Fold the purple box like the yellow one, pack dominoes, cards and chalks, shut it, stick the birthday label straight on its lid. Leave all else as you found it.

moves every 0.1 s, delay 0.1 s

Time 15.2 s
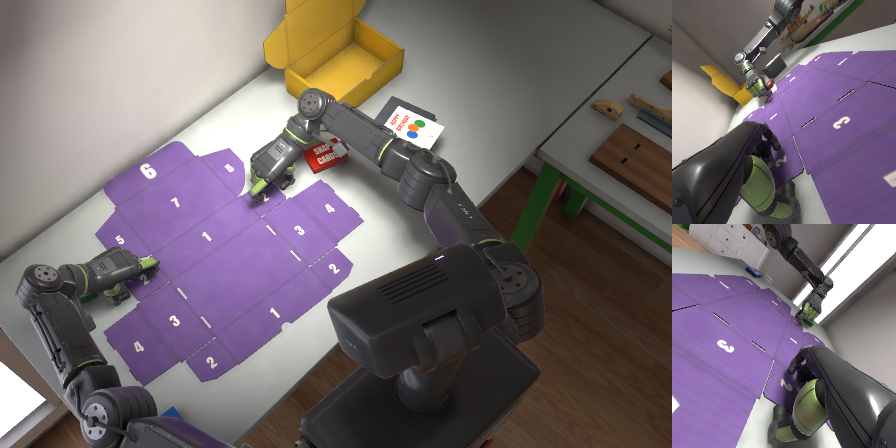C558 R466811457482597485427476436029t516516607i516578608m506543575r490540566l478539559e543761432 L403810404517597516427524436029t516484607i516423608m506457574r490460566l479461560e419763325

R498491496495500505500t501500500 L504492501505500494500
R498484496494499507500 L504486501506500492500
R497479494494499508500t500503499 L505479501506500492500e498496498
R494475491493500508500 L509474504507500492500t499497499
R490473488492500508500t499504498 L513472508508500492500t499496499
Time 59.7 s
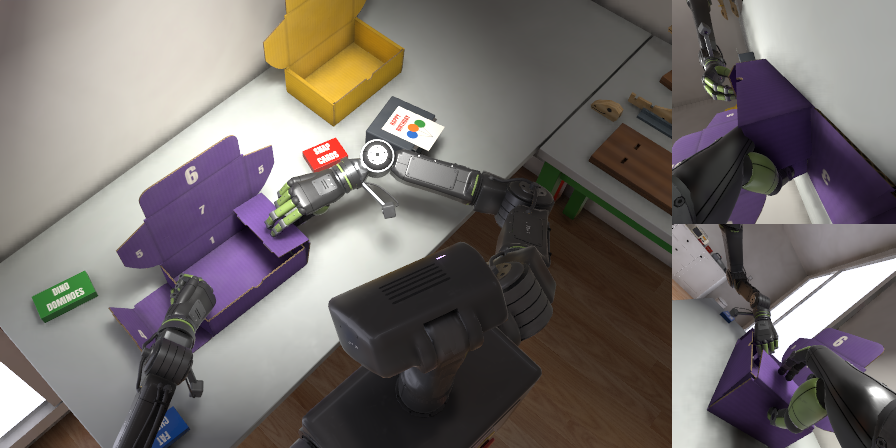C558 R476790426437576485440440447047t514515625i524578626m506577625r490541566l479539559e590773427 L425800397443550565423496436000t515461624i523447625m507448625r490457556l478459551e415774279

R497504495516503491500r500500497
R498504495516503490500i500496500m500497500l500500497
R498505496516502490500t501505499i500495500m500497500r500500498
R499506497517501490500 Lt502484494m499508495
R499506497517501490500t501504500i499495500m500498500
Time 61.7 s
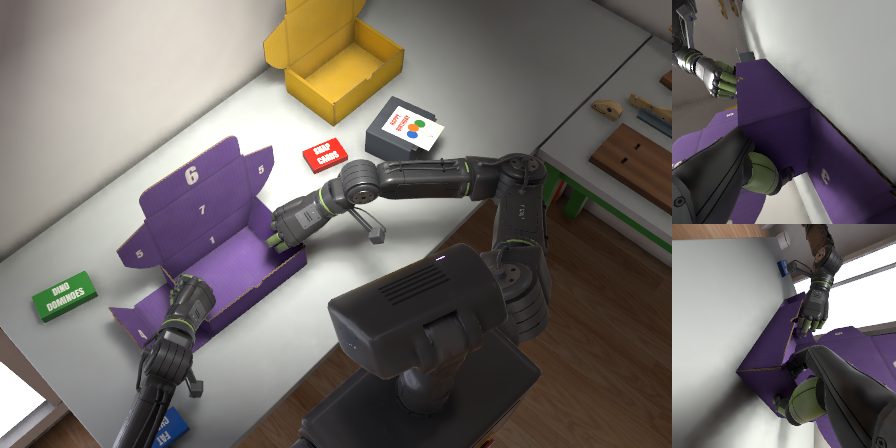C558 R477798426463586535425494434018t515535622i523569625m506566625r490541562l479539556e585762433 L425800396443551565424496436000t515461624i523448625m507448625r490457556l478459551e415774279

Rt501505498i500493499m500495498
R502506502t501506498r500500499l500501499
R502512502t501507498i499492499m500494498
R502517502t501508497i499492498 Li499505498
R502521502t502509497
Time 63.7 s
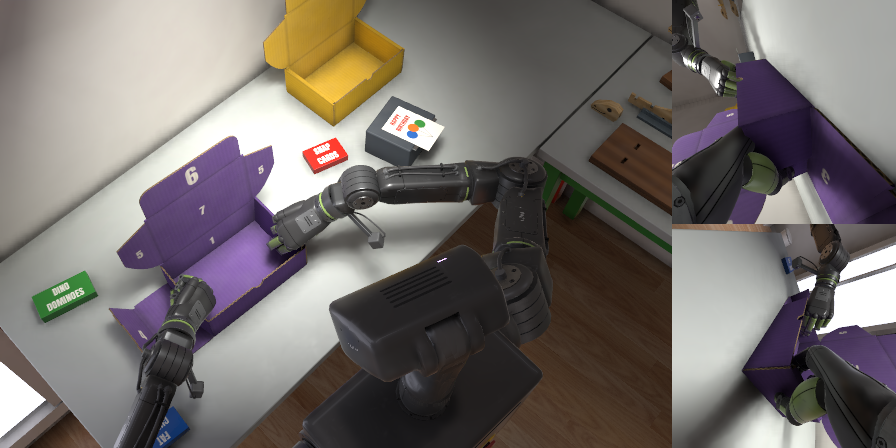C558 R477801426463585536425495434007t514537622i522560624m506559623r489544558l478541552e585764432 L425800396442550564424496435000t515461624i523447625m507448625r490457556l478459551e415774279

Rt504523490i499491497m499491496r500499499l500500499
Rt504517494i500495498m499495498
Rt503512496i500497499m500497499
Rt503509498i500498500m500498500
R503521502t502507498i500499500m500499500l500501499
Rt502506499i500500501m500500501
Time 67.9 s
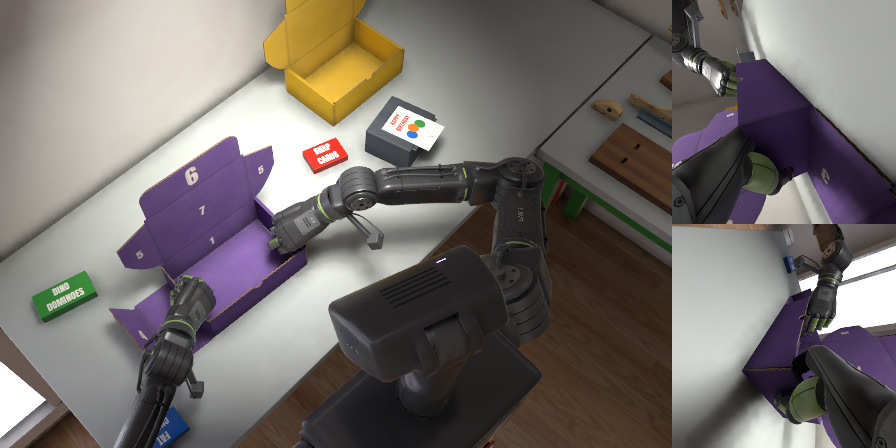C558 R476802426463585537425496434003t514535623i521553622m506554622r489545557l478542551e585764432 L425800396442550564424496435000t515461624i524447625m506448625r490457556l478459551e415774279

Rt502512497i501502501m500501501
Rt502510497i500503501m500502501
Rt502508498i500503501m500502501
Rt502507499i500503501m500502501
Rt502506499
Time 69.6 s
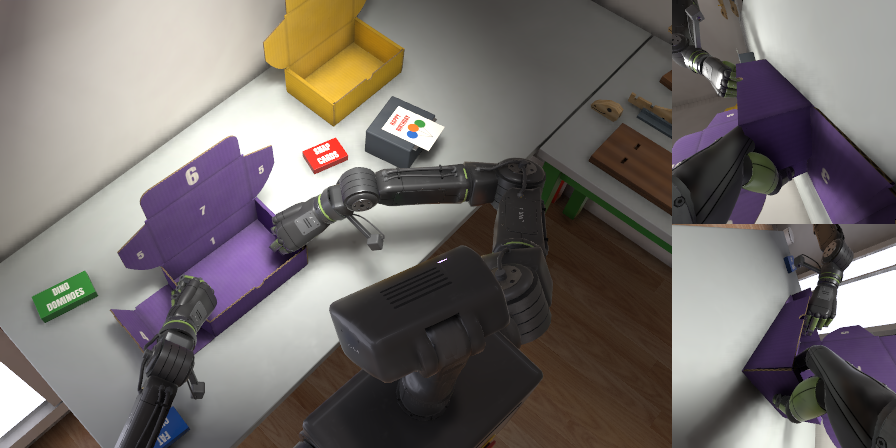C558 R476802426463585538425496434004t514534624i522553623m508554622r490544556l478542551e585764432 L426800396442550564424496435000t515461624i523447625m506448625r490457556l478459551e415774279

Rt503523491i500497499m498496498
Rt503519494i500498500m499498499
Rt502516495i500499500m500499500
Rt502515496i500501500
Rt502514496m499500500
Rt502513496i500501500
Rt502516495i500499500m500499499r500499500l501500501
Rt504528489i499493497m500493496r500498501
Rt506539480i498487494m500487493
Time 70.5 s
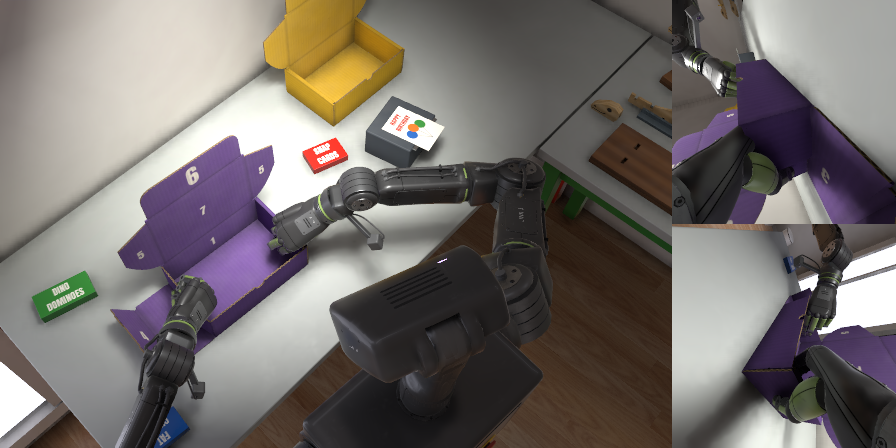C558 R476802426463585537425496434007t514533624i523555624m505555623r489544556l478541551e585764432 L426800396442550564424496435000t515461624i523447625m506448625r490457556l478459551e415774279

Rr501499500
Rt506540479i498488494
Lt500484494
Ri498489495
hold
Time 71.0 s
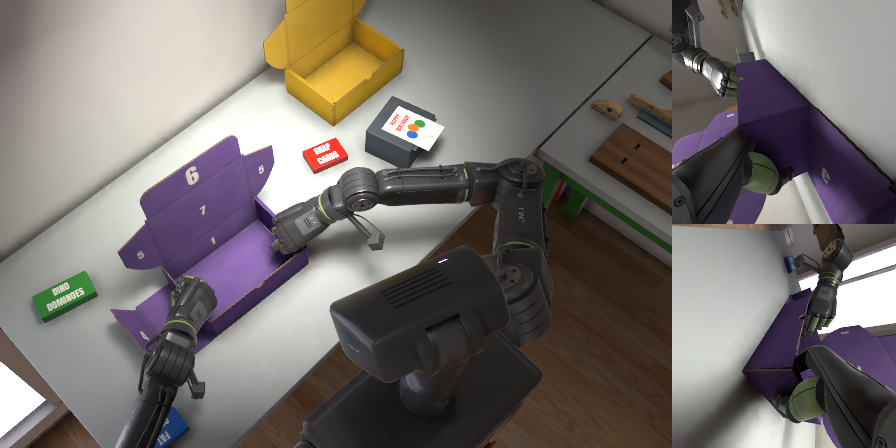C558 R476802426463585538425496434003t514534624i522552622m509553622r490544556l478541551e585764432 L426800396442550564424496435000t515461624i523447625m506448625r490457556l478459551e415774279

hold
Rt505533485i498492497m497492496r500499499l500501499
Rt504526490i499496498m497495498
Rt503519494i500499500m497498500
Rt502516495i501501500m499499500
Rt502513496i501502500m500501500
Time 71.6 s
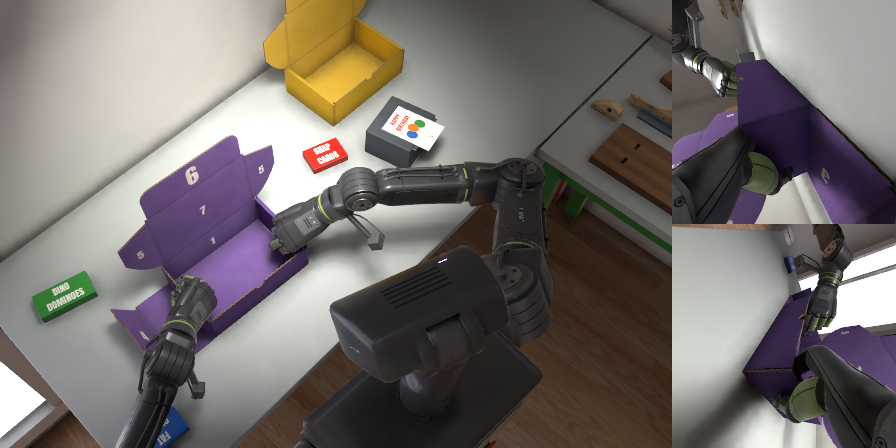C558 R476802426463585537425496434005t514533624i522553623m506554623r489544556l478542550e585764432 L426800396442550564424496435000t515461624i523447625m506448625r490457556l478459551e415774279

Rt502511497i500502501m500501500
Rt502510498i500502501m500501501
Rt502509498i500502501m500501501r500499500l501499501
Rt502509498r500498501
Rt503514496i500499500m500498499r500498502l501499502
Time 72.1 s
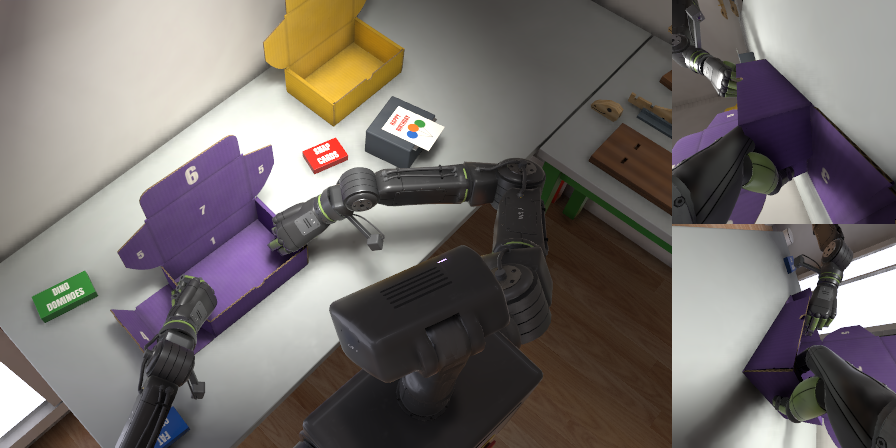C558 R476802426463585537425496434008t513532625i523556624m506555624r489544556l478542551e585764432 L426800396442550564424496435000t515461624i523447625m506448625r490457556l478459551e415774279

Rt504527490i499492497m499493496r501498503l501499502
R503520502t506539481i498486493m499487492r501498502e504502499
R503521502t507540479i498487493m499487492r500499501l500501500
Rt507540479i497487494m499486492r500499500
Ri497488495m499487493l500501499
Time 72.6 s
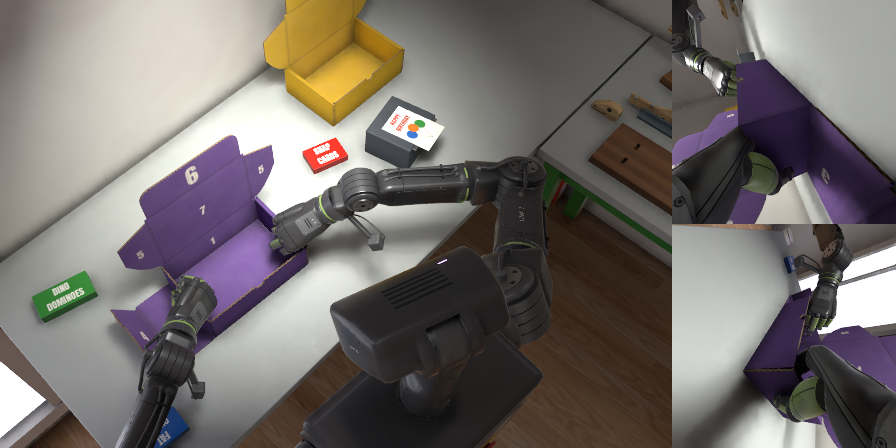C558 R476802426462585537425496434003t514534624i524552623m506553623r489544556l478541552e585763432 L426800396442550564424496435000t515461624i523447625m506448625r490457556l478459551e415775279

hold
Rt507540479
Ri497488494
Rt506536482i497490495m502489494r500499499
Rt505529488i498494497m502493496l500500499
Rt504522492i499498499m501496498
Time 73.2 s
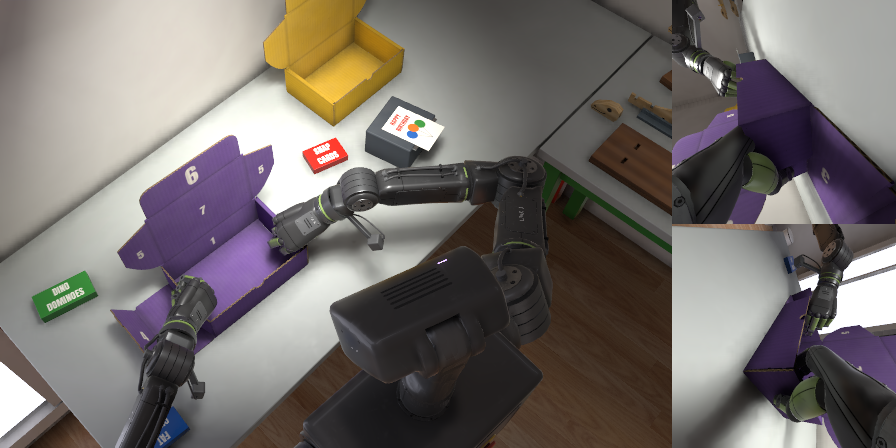C558 R476802426463585537425496434003t513534624i523552623m505553623r489544556l478542551e585763433 L426800396442550564424496435000t515461624i523447625m506448625r490457556l478459551e415775279

Rt503518494i500499500m499498499
Rt503514496i500501500m500499500
Rt503512497i500501501m500500501
Rt502511497i500502500m500501500
Rt502510497i500502500m500501500r501499500l501500501
Rt502510498r501499501
R504519502t503515496i500499500m500498499r501498502l501499502 L498505501t500489496i500503499m500506496
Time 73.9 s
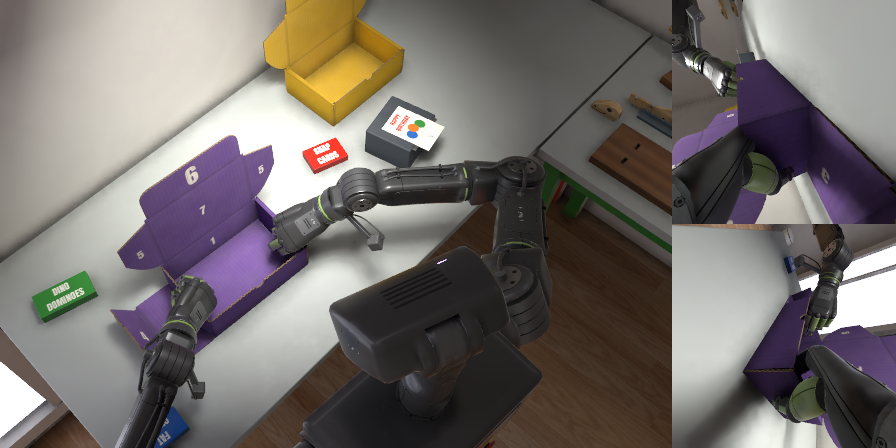C558 R476802426463585537425496434007t513532625i523555624m506555624r490544556l478542551e585763433 L426800396442550564424496435000t515461624i523448625m506448625r490457556l478459551e415775279

R504515502t504528489i499492497m499492496r500498503l501499502 L498502500t500497499i500501500m500502499
R503511502t506539480i498486494m499486492r500498502 L499499499t500502500i500498500m500498500
R503511502t507541479i497486494m499486492r500499500l500501500 L502495497t500503500i500496500m500496500
Rm498486492l500501499 L506488493t500506500i500492500m500491500r500501501l500500501
Rt507540479 L511476488t500513500i500488500m500487500r500502504l500500503
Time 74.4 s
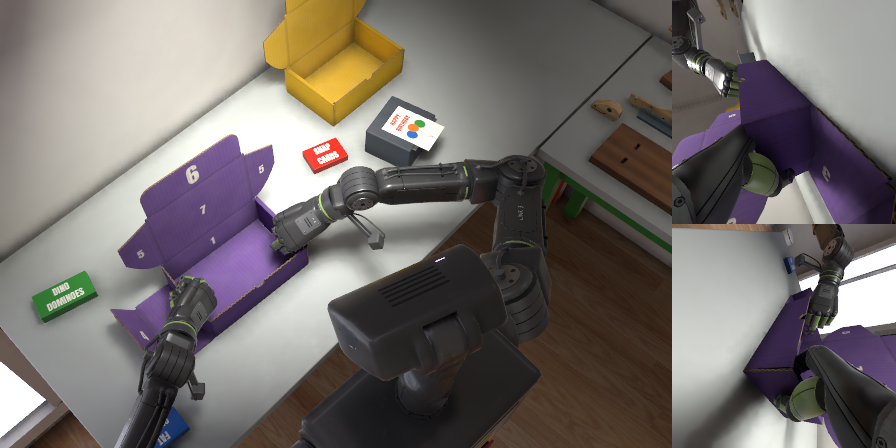C558 R477802426463585537425496434003t513535624i522553623m507554623r490544556l478541552e585763433 L426799395442549565424495435005t515464624i524444625m506445625r490457556l478459551e415774278

Rr500499500 L509469484500501500500t500510500i500492500m500491500r500501503l500501503
Ri499486493 L497479484498501498500t500510500i500489500m500489500r500501506l501502505
L485491484496501493500t500505500r500501505l500501503
L480496484492501487500r500500504l500500503
L478495485489502482500r500500502l500500502
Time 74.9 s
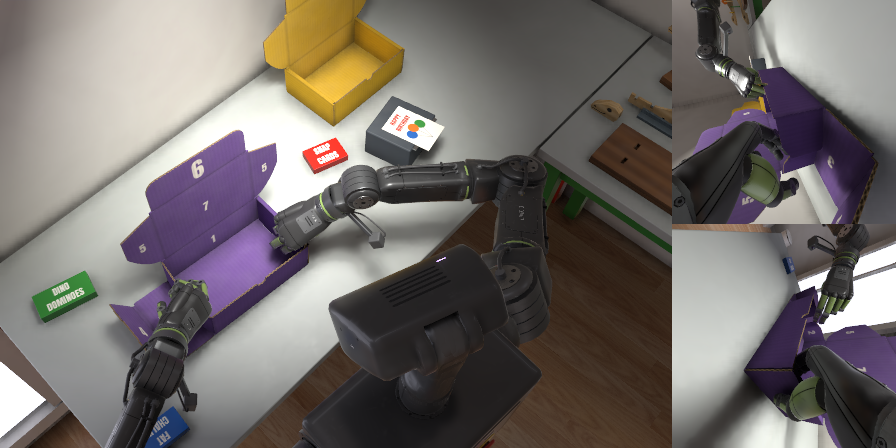C558 R477802426463586536425495434003t513535624i524553623m506554623r489544556l478542551e586763433 L425789386446556563423498437035t515478624i524429625m506428625r490459563l478460557e412765271

L478495485488502479500r500500502
L479494485488502479500l501500501
L479494485488502478500r500501501l501500501
L480495485488503478500
L480495485488503479500l500501501
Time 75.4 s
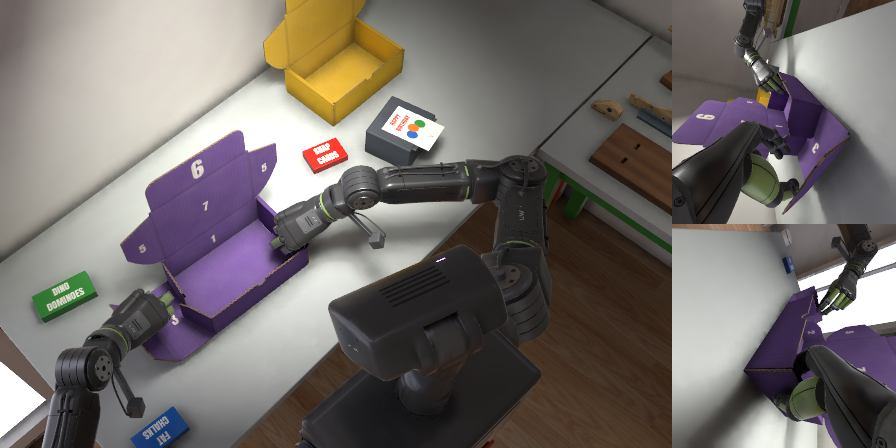C558 R477802426463586536425495434003t513535624i524553623m506554623r489544556l478542551e586763432 L414787376475583549423514438036t515479624i524428625m506427625r490460566l479460559e410753266

L479495486488502479500
L479497486488502479500
L483500488490502483500
L493507496494501491500
L501511502
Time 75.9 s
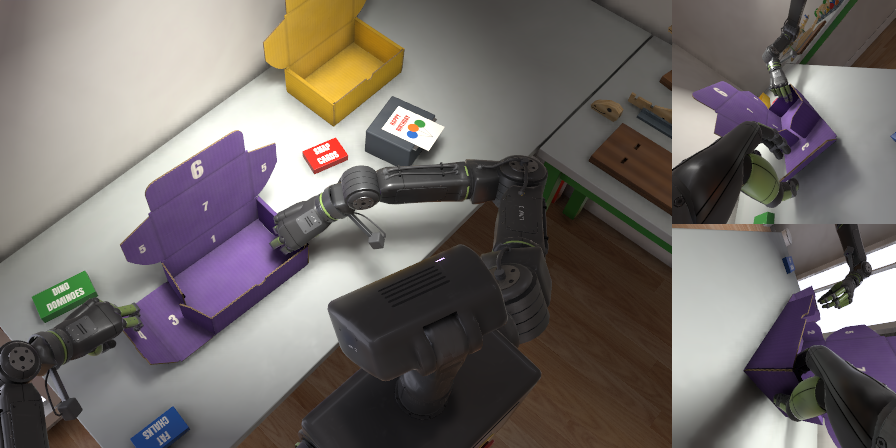C558 R477802426463586536425495434003t513535624i524553623m506554623r489544556l478542551e586763432 L405786368509594533428528437036t515479624i524428625m506427625r490460566l478461560e408754272

L503509503499500500500
hold
L500500501500500500500
hold
L501503501502500498500t500499500
L504512500507499492500t501494499i500502499m500503499l501500499
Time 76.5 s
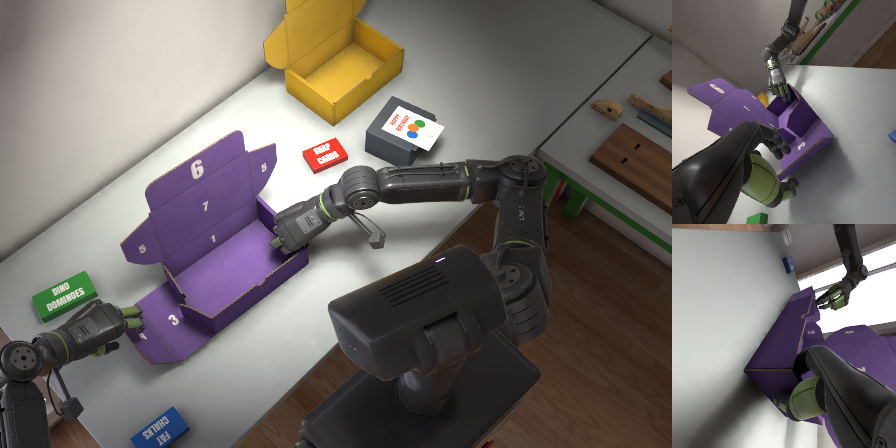C558 R477802426463586536425495434003t513535624i524553623m506554623r489544556l478542551e586763432 L406789369510594532428529437036t515479624i524428625m506427625r490460566l478461560e408755273

L507519501510498488500t500496500i500504500m500505500l501500500
L508519504507498492500t500497500e505512496
L508514507t500498501i500503501m500504501e502506501
L505507505t500497500i500504500m500504500e500502502
Lt500497500i500505500m500505500
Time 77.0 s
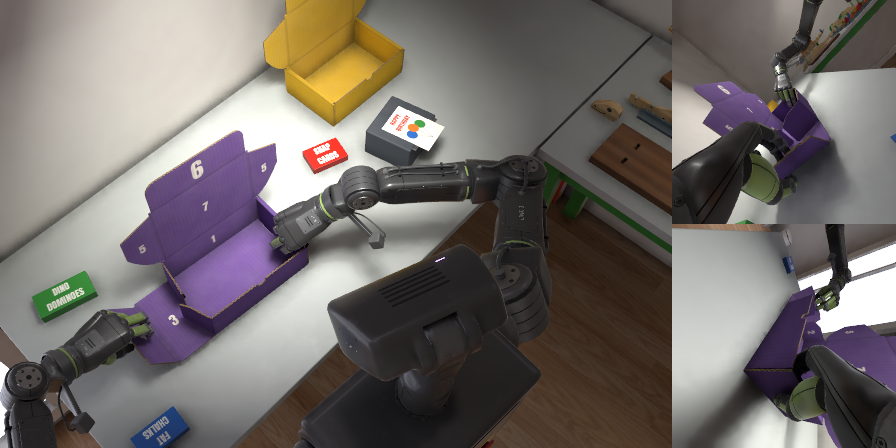C558 R477802426463586536425495434003t513535624i524553623m506554623r489544556l478542551e586763432 L410797370520589542433544439027t515474624i524432625m506433625r490460566l479461559e411761271

L500500501500500500500t500496500i500505500m500505500
Li500505500m500505500
Lt500496500i500505500m500505500
Lt500496500i500505500m500505500
Lt500496500i500505500m500505500
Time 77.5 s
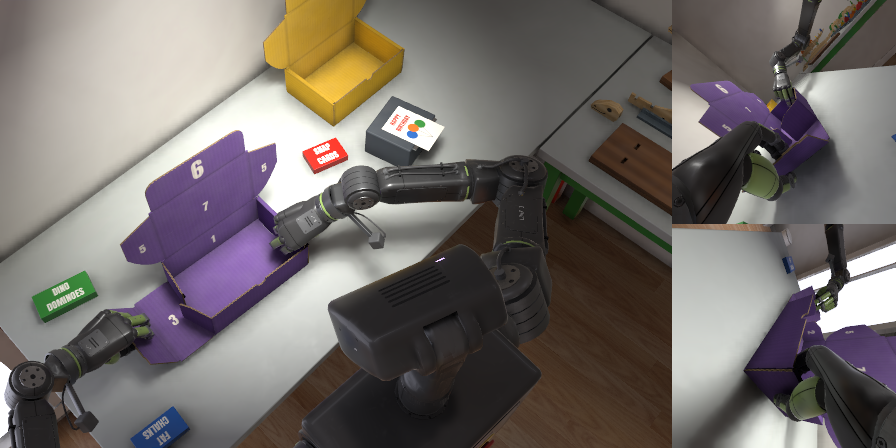C558 R477802426463586536425495434003t513535624i524553623m506554623r489544556l478542551e586763432 L410798371520589542433544439014t515469624i524440625m506441625r490460566l479461559e411761271

Lt500496500i500506500m500505500
Lt500496500i500506500m500506500
Lt500496500i500506499
Lt499496500i500503499
Lt500495498i499503499m500503498
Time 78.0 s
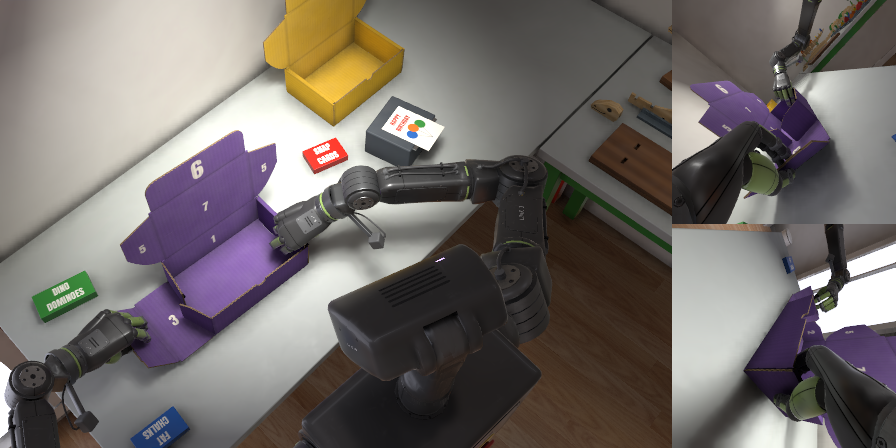C558 R477802426463586536425495434003t513535624i524553623m506554623r489544556l478542551e586763432 L410798371520589542433544439002t515464625i524447626m506448626r490460566l479461559e411761271

Lt501488496i498506498m500505497r500499498l500500498
Lt502483493i497509496m499508495r500500497l500500497
Lr500500497
L501497502498500502500t502483494i498510497m499509496r500500497l501499497
L506491506493500508500i498510497r500500497
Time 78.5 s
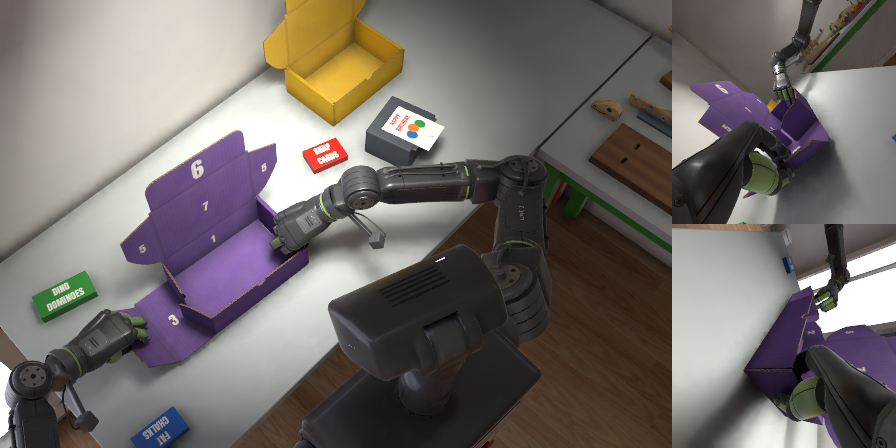C558 R477802426463586536425495434003t513535624i524553623m506554623r489544556l478542551e586763432 L410798371520589542433544439000t515462624i523448625m505449625r490460563l479461557e411761271

L510486510488500513500r500500497l501499498
L513485512486500515500r500500497l500500498
L514486513486500515500
L514488514486500515500r500499498l500500498
L515488515486500515500
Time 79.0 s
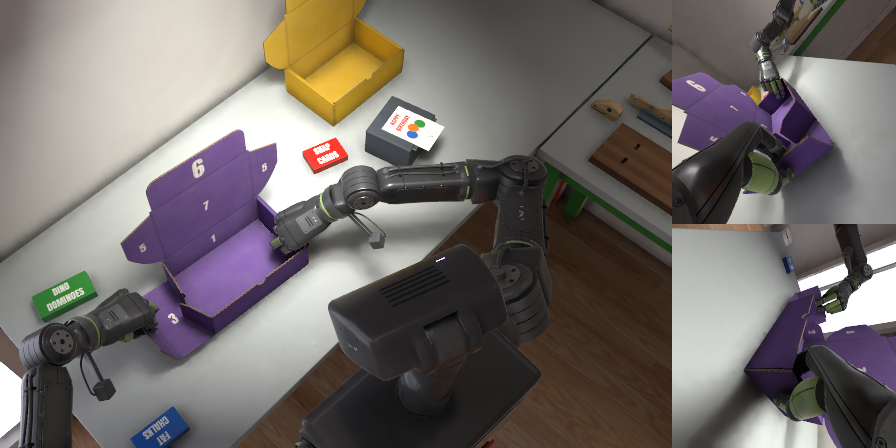C558 R477802426463586536425495434003t513535624i524553623m506554623r489544555l478542551e586763432 L415792375500597523427516434000t515462624i524449626m505449626r491460559l479460553e407754278

L517486516486500516500
L519485518487500516500t502484494m500509495r499499499l500499499
L520486519487499515500e501479545
R500510499 L522488521487500515500e505478550
L525491523487500514500i498507497m500508495r500499499l500499499e509481551
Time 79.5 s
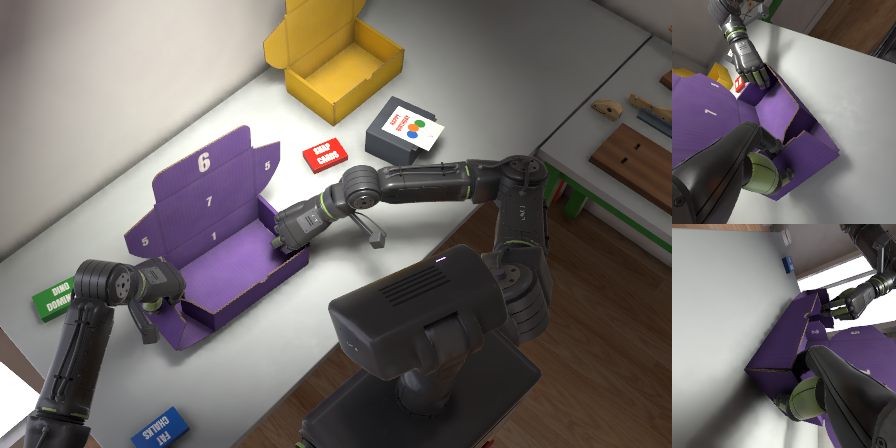C558 R477802427463586536425495435003t513535624i524553623m506553623r489543555l478542551e586763432 L423785382471596498428477434000t515463624i524449626m506449626r490459557l479459551e406745298

L529494525488500512500
L531496527489501511500i499504498m500503498r500499499
L530498526491501509500t501482495i500502499m499501499
L517500514495500505500t500497499i500499500m499501499
L506499504t500503500i500498500m500499500r500501501
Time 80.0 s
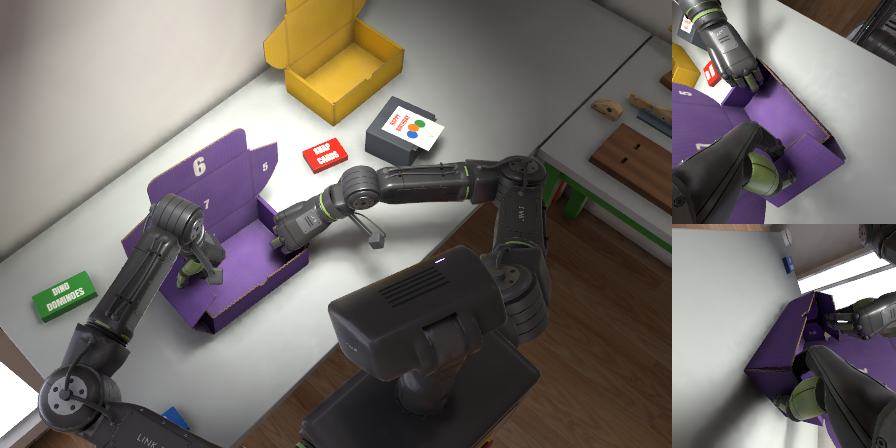C558 R477802426463586536425495434003t513535624i524552623m506553623r489544556l478542551e586763433 L435781394449583477438446443002t515467625i523451624m506451625r490457556l478458551e414736326

L500498499t500505500i500496500m500497500
L500495500t501506500i500491501m500491500l500501501
L500491500500501499500t501515498i501479501m500481500r500501504
L499486499t501519498i500482501m500477501l501502505
L495479496t500516497i500483500m500483501r500501507l501501504
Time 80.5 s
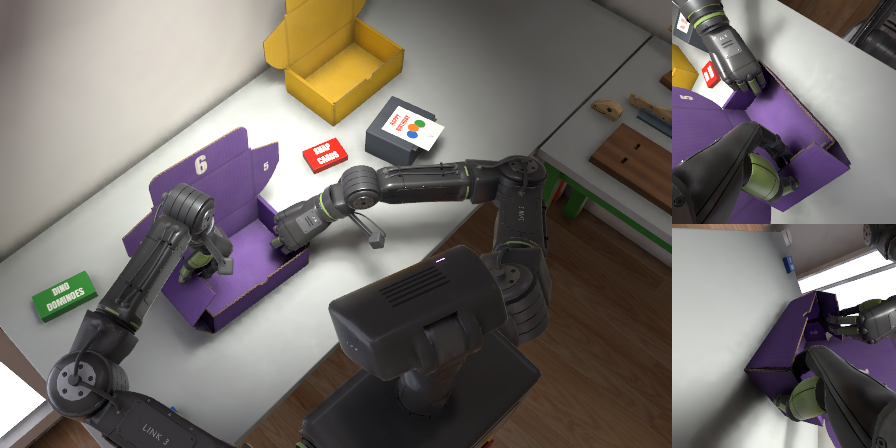C558 R477802426463586536425495435003t513535624i524553623m506553623r489544556l478542551e586763433 L437779395449583477438445443024t515478625i523440625m506440624r490459558l478459551e415734328

L490477491501500499500t500498499i500501500m500501500l501502504
L482486482503500497500t499486501m500507500r500500504l500501504
L475494475508500492500t500484501l500500504e480506456
L472499471515500485500t500489501l500500502e477515438
L472499470520500480500r500500501l500500501e481521426
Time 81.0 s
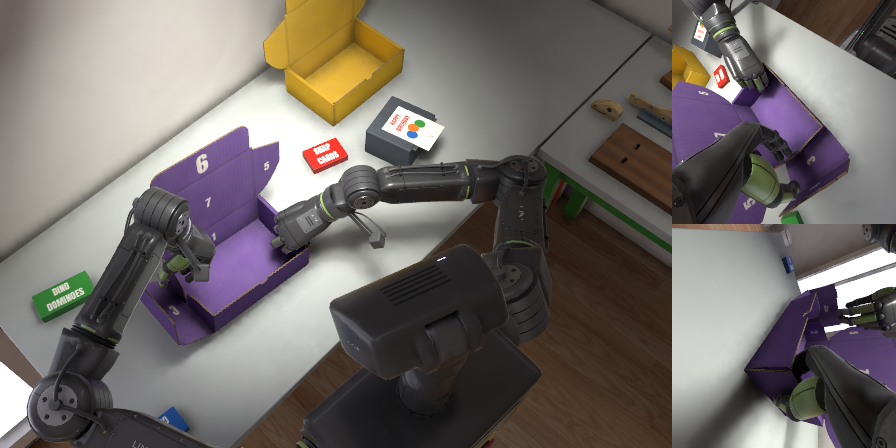C558 R477802427463586536425495434003t513535624i524553623m506553623r489544556l478542551e586763433 L430771388453587482435453441032t515479624i524432626m506432625r490460565l479461558e410733317

L472501469522500477500
L472500470523500477500
L472500470523500477500
L474504472523500477500
L478515478523500477500
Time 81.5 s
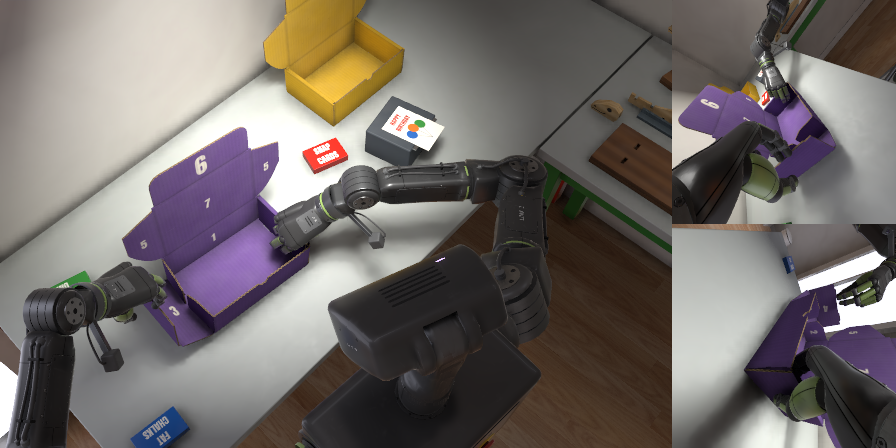C558 R477802426463586536425495435003t513535624i524553623m506553623r489544556l478542551e586763432 L415771371496597526427515433026t515474625i524433626m506433625r490460566l478461559e407747272

L484526485523500477500
L491534493523500478500
L496537498519499481500
L499533500511499489500
L501525501
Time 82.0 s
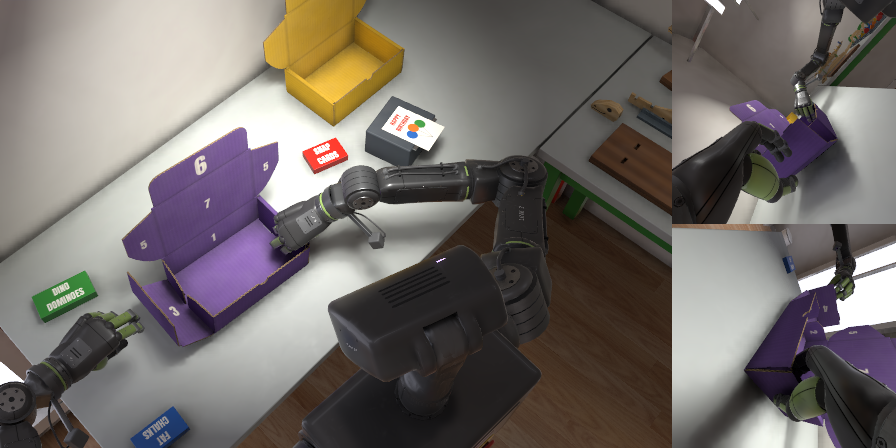C558 R477802426463586536425495435003t513535624i524553623m506553623r489544556l478542551e586763432 L410784366526577559442561446026t515474625i524433626m506433625r490460566l478461559e413759262

L501513502
hold
hold
hold
hold
hold
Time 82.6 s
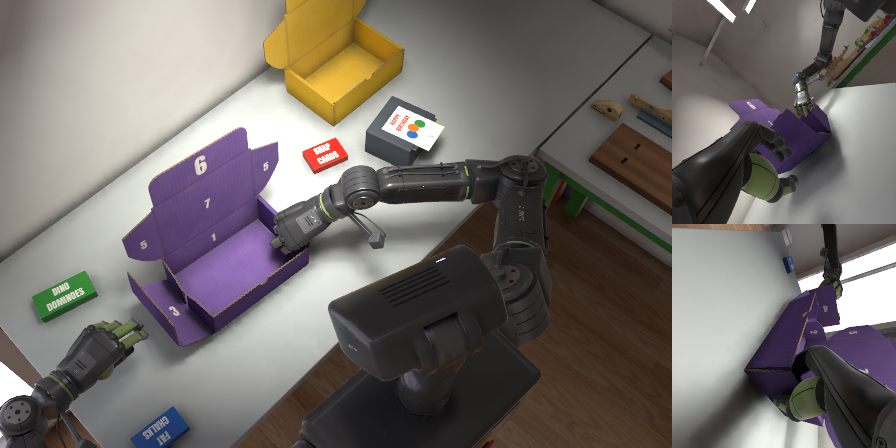C558 R477802426463586536425495435003t513535624i524553623m506553623r489544556l478542551e586763432 L410790366528574561444565448026t515474625i524433626m506433625r490460566l478461559e414763262

hold
L499500502
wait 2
L508499513500501500500t500501500i500498500m500498500e502511509
L515499523501502500500t500505500i500495500m500495500e502517517
L515500521501502499500i500495500
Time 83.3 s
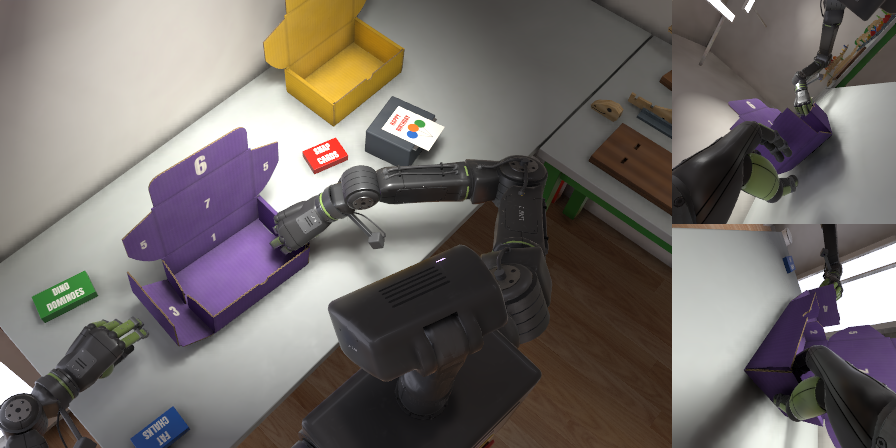C558 R477802426464586536425495435003t513535624i524553623m506553623r489544556l478542551e586763432 L411790368529574561443565449027t515474625i524432626m506432625r490460566l478461559e414765264

L511500513t500504500i500496500m500496500
L510501510500500499500t500504499i500495500m500496500
L511503510501499499500t500504499i500494500m500496500
L512503511501500499500t500504500i501493500m500496500
L514503514501500499500i501494500m500498500
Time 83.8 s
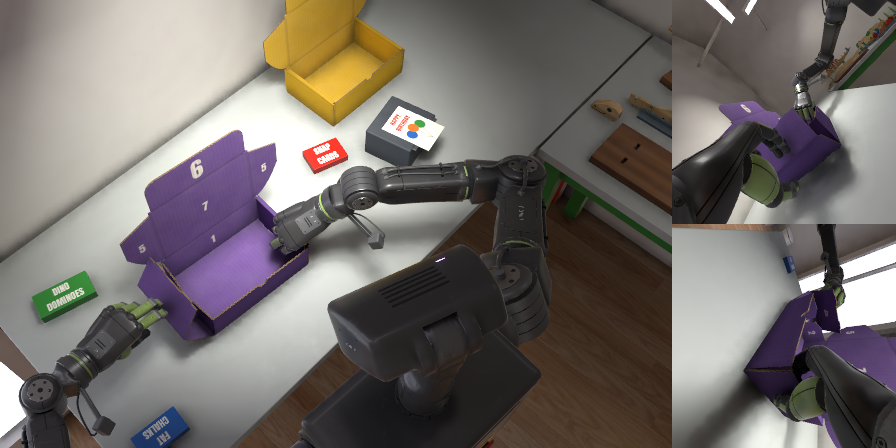C558 R477802426464586537425496434003t513534624i524552623m506553623r489544556l478542551e586763433 L417791376531572562444566451041t515481624i523426625m506425625r490460566l478461559e415769269

L521502519501500498500i501496500
L527502523502500497500
L529498525e500506514
L528494525500500501500i500501500
L525492523498499505500
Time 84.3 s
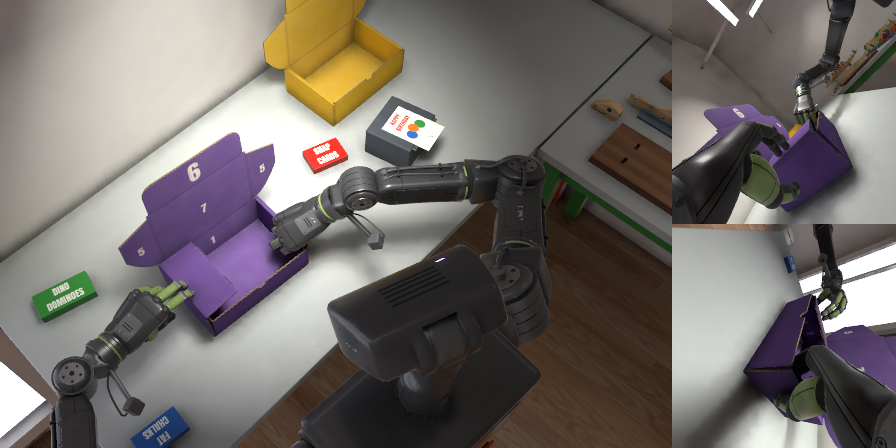C558 R477802426464586537425497434003t513535624i524552623m506553623r489544556l478542551e585763433 L429791386534569564447570453048t515484625i524419625m506422625r490460566l478461559e415774275

L522494519496497509500t500498500i500500501
L515497512494496513500t501493499i500502500m500502499r500500499l501500499
L511502507492497515500t504483499m500503499r500500498l501499498
L508505506492497516500r500500497
L508506505492498517500e490475511
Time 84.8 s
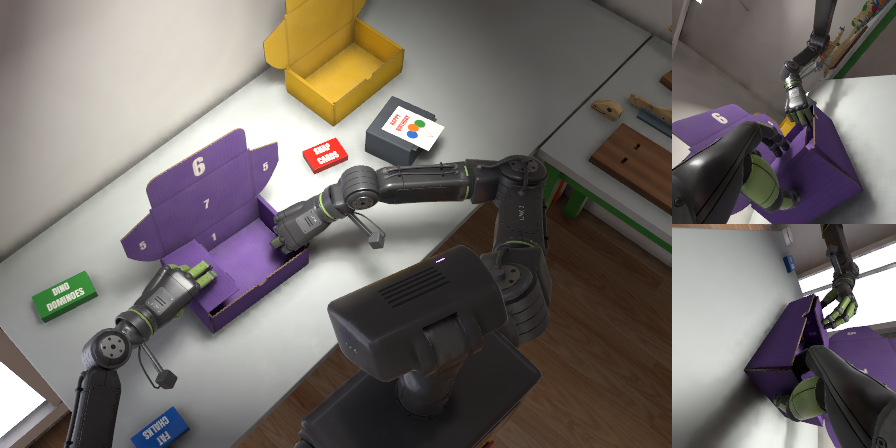C558 R477802427464586536424496435003t513535624i524553623m506553623r489544556l478542551e586763432 L437789393516579559437554444053t512491624i524421625m506424624r490460565l479461558e411766280

L508506504492498517500t505483499e491475512
L507507504493498517500i499500500
L506507504493499517500
L505507503492499517500
L505507503491499517500t505483498i500501500m500501500l500500499
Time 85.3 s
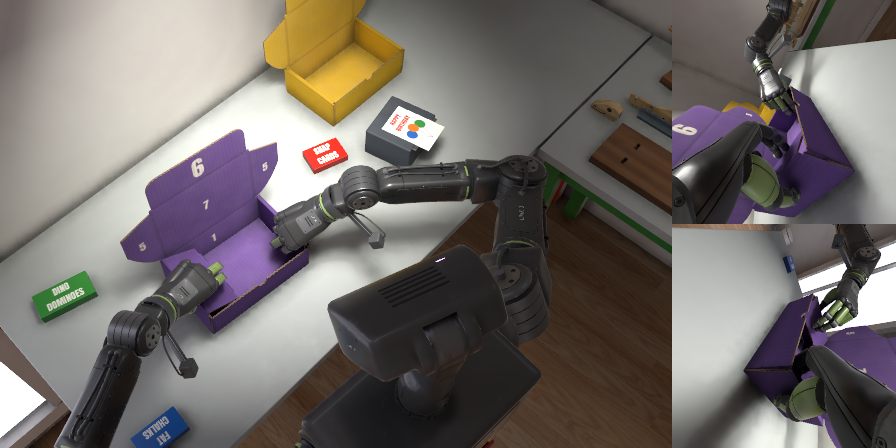C558 R477802426464586536424496435003t513535624i524552623m506553623r489544556l478542551e586763432 L438792393486587547427523436050t513489625i523422625m506426624r490460563l479460557e407754285

L504507502492499516500t505482498m500502500r500499499
L502506501496500509500t504482498i500502500
L500506500t503482498i500503500m500502500l500500499
L499506499501500498500t503481497r500500499
L500506500t503482497i500504500m500502500
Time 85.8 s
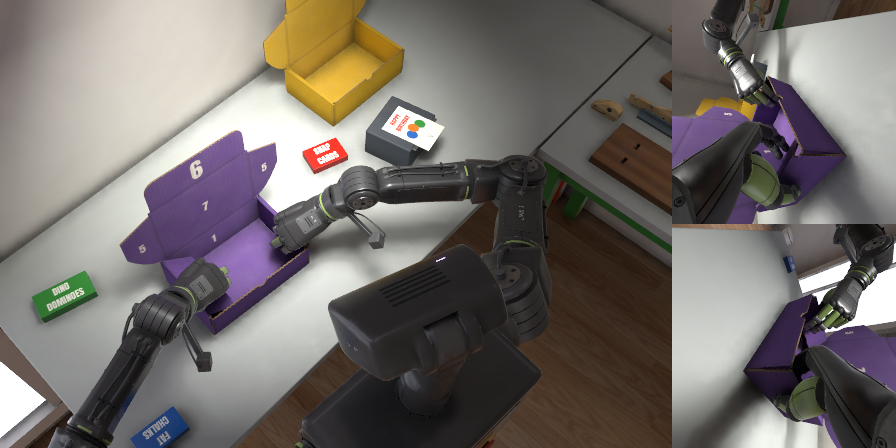C558 R477802426464586537424496435003t513534624i524552623m506553623r489544556l478542551e586763433 L437794393467586538425501434045t515484625i523422625m506428624r490459562l479460556e406752292

L500505500501500498500t503482497i500505500
L500505500t503482497i500506499m500502499r500500499l500500499
L500505500501500498500t503482496m500502499
L500505500t504482496i500505499
L501504501t504481496m500502499r499499499
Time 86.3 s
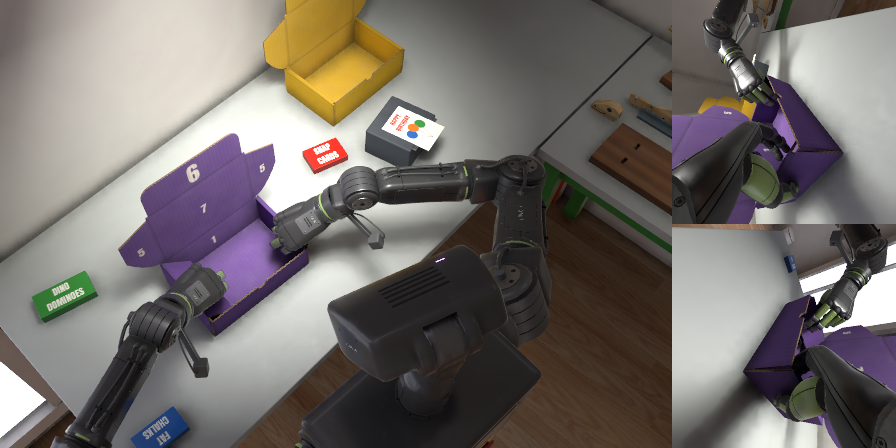C558 R477802426464586537425497434003t513534625i524552623m506553623r489544557l478542551e585763433 L436796392469586540425505434037t514480624i523425625m506430623r490459561l478460555e406753289

Lt504479495i499509499m500505499l500499499
Lt504478495m500505499
L503504502t505477495i499508499r500500499
L503509503t505476494m500503500
L504515503t505476493i500505499
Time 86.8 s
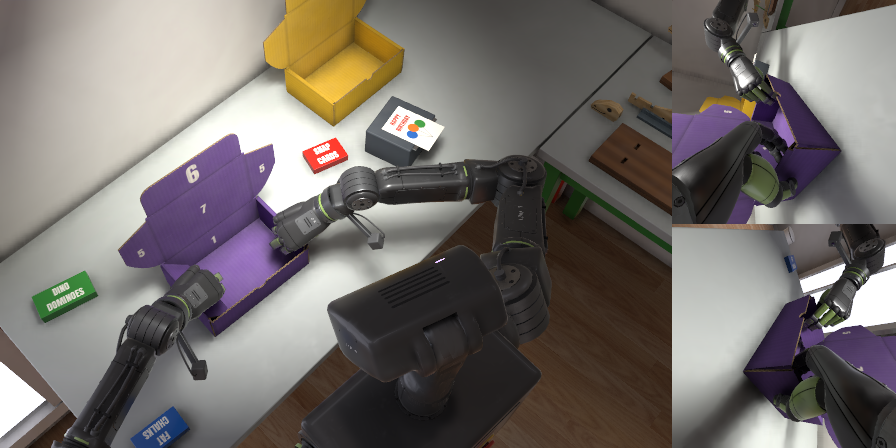C558 R477802426464586537425497434003t513534625i524552623m506553623r489544557l478542551e585763433 L435797391469586541426505433028t514476623i522431624m506436622r490458560l478459554e406753288

L504519503t506475493l501500499
L505519503t505476493i500504499m500502499r500499499
L505516503t505475492
L505513503t505473492i500504499m500502499r500500499
Lt506472491m500502499
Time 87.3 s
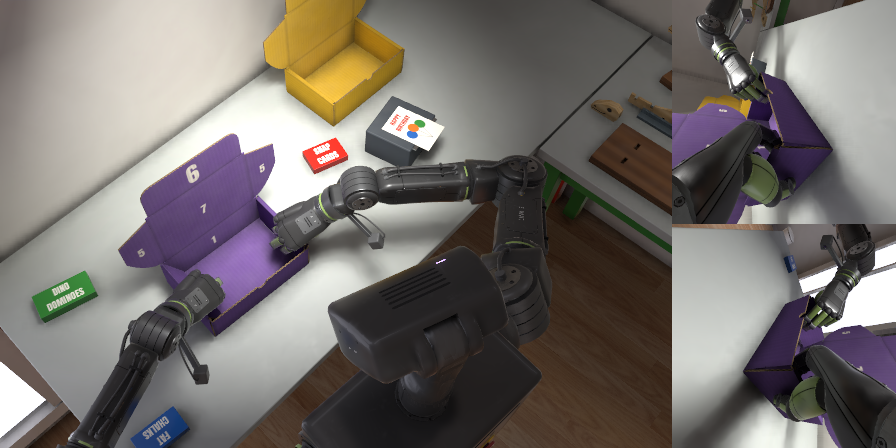C558 R477802426464586537424497435003t513534624i524552623m506553623r489544556l478542551e585763433 L435801391469585541426505433023t511475623i522435623m506438622r490457558l479459553e407755288

Li500504499m500503499l500500499
Lt507470490r500500499
L504510503t507469489i500505499m500503499
L504509503t507468489m500504499
L505507504t507468488m500504498
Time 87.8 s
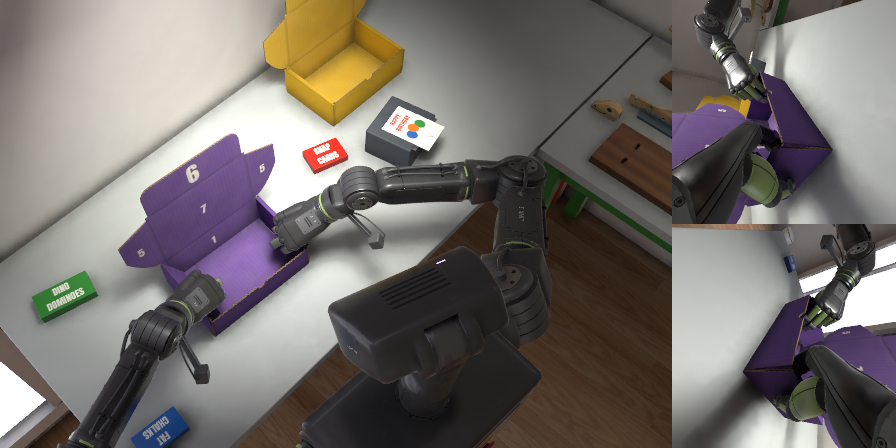C558 R477802426464586537424497435003t513534624i524552623m506553623r489544556l478542551e585763433 L435801391468586541426504433022t511474623i522436623m506439622r490457558l478459552e407755288

L505506504t507467487i500506498r500500499l500499499
L505505504t507466487m500505497
L505503504t507466486
L505501504t508466486i499507498m499506497r500500499
L505500504
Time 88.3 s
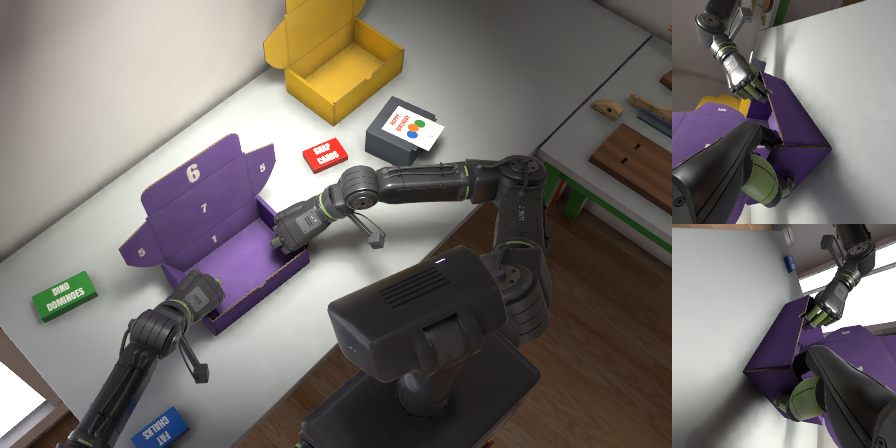C558 R477802427464586537424496435003t513534624i524552623m506553623r489544556l478542551e586763433 L435801391469586540426504433020t511473623i523437623m506439622r490457557l478458551e407755288

L506499504t507466486
L506498504
hold
L505499503m500505498
hold
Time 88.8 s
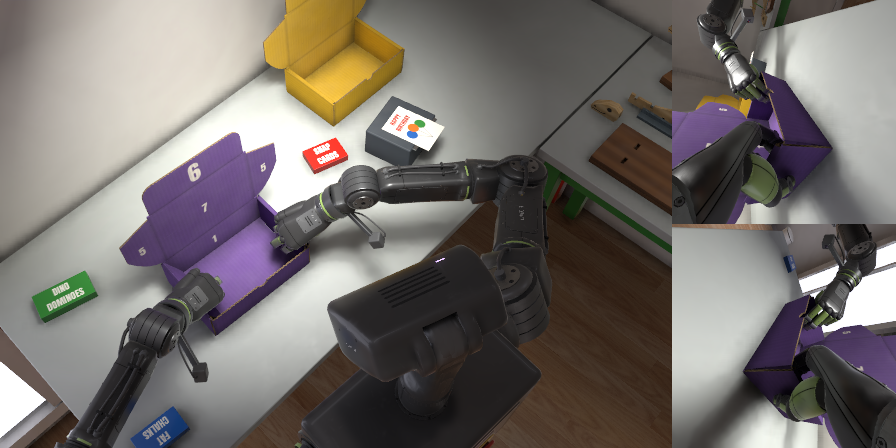C558 R477802427464586537424496435003t513534624i524552623m506553623r489544556l478542551e586763432 L435800391469586540426504433020t512472623i522437623m505439621r490457556l478458551e407755288

hold
Lt504475491i499506498m500504498
Lt501491498i500502499m500501499
Lt500501500i500499500m500499500
Lt500502499i500497500m500496500
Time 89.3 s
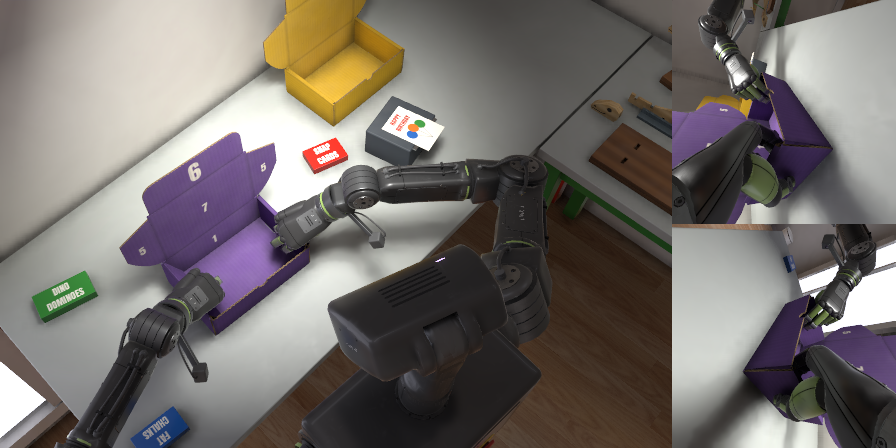C558 R477802427464586537424496435003t513534624i524552623m506553623r489544556l478542551e586763432 L435800392470586540426505433022t511475623i522436623m505439621r490457556l478458551e407755288

Lt500501499i500495500m500495501
hold
L500501501499500499500m500499500
L500499503493500496500t501496500i500499501
L500497505487501494500t504498501i501495502m501494503r500503510l501503509
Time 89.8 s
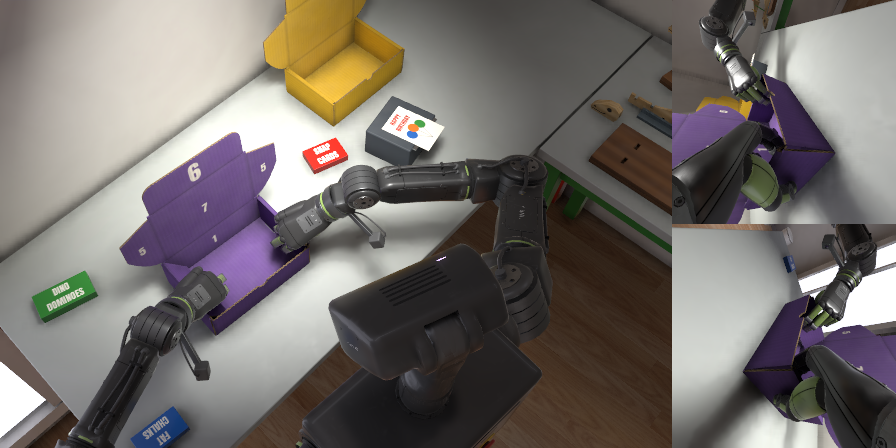C558 R477802427464586537424496435003t513534624i524552623m506553623r489544556l478542551e586763433 L437800392471587539425505434033t511481623i522430623m505435622r490457556l478458551e407755289

L501496506485501492500t504494500i501498501m501496503r500503509l501503508e499488525
L501496505485500491500t503488499i501502500m500500501r500501504l501501503
L502496505484500491500t501484498i500505499m500504499r500500497l501499497
L503496506485500492500l501499497
L503502505491500495500t501486498i500502500m500502500r500500497l501499498
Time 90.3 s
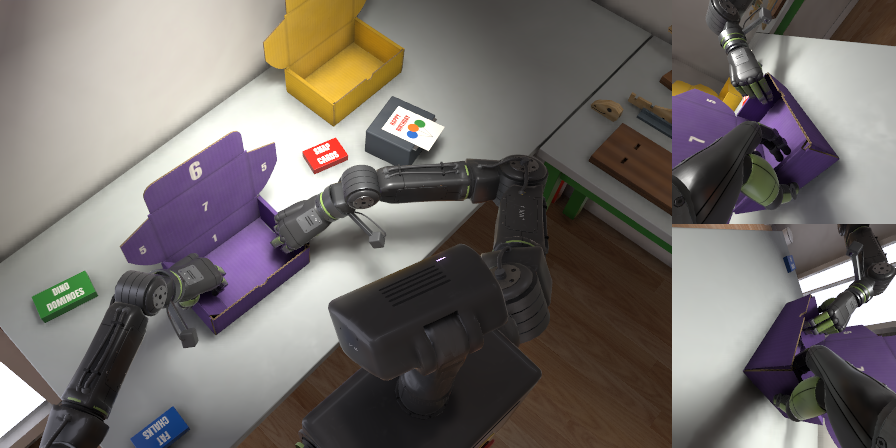C558 R477802427464586537424496435003t513534624i524552623m506553623r489544556l478542551e586763433 L437799394485598513425498433037t513483624i523430624m506433624r490460562l479461556e407750300

L503508503t501487498m500499500r500499497l500500498
L503512502t501487498i500499500m500498501l500500498
L503512503t501483498i500501500m500499501r500499498l500499498
L502510501t502470494i499506499m500508498r500499499
L500505500t504457486i499513497m499515494
